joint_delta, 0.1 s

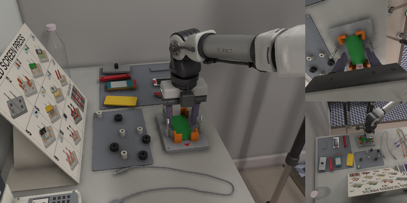R joints -77 95 108 127 97 73 25, 599 102 788, 0 0 -100, -97 -25 0, 57. Torso joints 622. Base. Camera 619 706 1268, 8 -82 -57, -100 -10 0

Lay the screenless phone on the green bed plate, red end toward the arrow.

R492533446512443523498500 B500500500
